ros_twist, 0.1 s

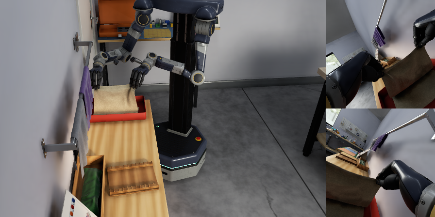R 623 -201 167, 60 35 -72, 69 23 69, 0, tips 15 42 125, 22 53 126, 4 49 127, -12 47 122, -28 49 109. L 521 -39 168, 69 -1 -72, -71 -14 -69, 0, tips 12 -42 124, 21 -51 126, 3 -51 126, -13 -47 121, -28 -49 109. Base. Camera 1896 826 1057, -76 -37 -54, -45 89 1

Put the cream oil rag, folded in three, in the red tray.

right_twist: {linear: {x: -0.038, y: -0.031, z: -0.071}, angular: {x: -0.03, y: 0.22, z: 0.00}}
right_gripper: {position: 0.000}
right_thumb: {thumb_x: 0.000, thumb_y: 0.000, thumb_z: 0.000}
right_index: {index_x: 0.000, index_y: 0.000, index_z: 0.000}
right_middle: {middle_x: 0.000, middle_y: 0.000, middle_z: 0.000}
right_ring: {ring_x: 0.000, ring_y: 0.000, ring_z: 0.000}
right_little: {little_x: 0.000, little_y: 0.000, little_z: 0.000}
left_twist: {linear: {x: -0.034, y: -0.029, z: -0.064}, angular: {x: -0.03, y: 0.15, z: 0.01}}
left_gripper: {position: 0.000}
left_thumb: {thumb_x: 0.000, thumb_y: 0.000, thumb_z: 0.000}
left_index: {index_x: 0.000, index_y: 0.000, index_z: 0.000}
left_middle: {middle_x: 0.000, middle_y: 0.000, middle_z: 0.000}
left_ring: {ring_x: 0.000, ring_y: 0.000, ring_z: 0.000}
left_little: {little_x: 0.000, little_y: 0.000, little_z: 0.000}
cmd_vel: {linear: {x: 0.000, y: 0.000}, angular: {z: 0.00}}
